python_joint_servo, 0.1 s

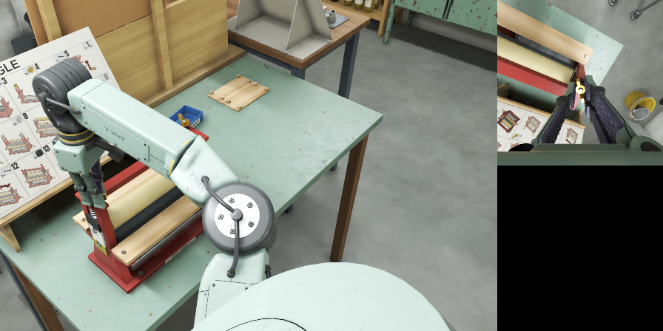R joints 66 120 -88 71 -62 100 164, 739 -245 271, 0 1 -100, -42 91 0, 13. Torso joints 616. Base. Camera 100 46 928, 48 -56 -67, -76 -66 0
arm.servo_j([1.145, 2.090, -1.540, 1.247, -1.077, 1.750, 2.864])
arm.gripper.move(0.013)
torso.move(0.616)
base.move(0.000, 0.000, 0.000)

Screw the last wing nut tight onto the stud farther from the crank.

arm.servo_j([1.143, 2.091, -1.541, 1.246, -1.076, 1.750, 2.864])
arm.gripper.move(0.044)
